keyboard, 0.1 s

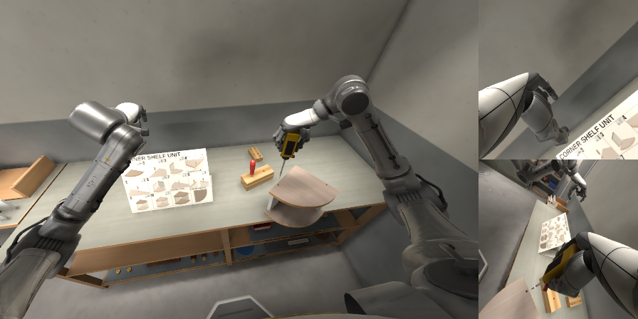R 173 382 442, -4 100 1, -98 -4 20, 35, tips 14 23 134, 25 74 135, 6 75 135, -11 72 131. L -352 345 505, -20 90 39, 5 41 -91, 42, tips 12 -11 131, 16 -91 132, 7 -47 80, -11 -44 71. Base. Head -9 45. Camera 812, 0 71 71, 100 0 0

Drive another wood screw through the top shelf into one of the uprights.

R> f1 x15
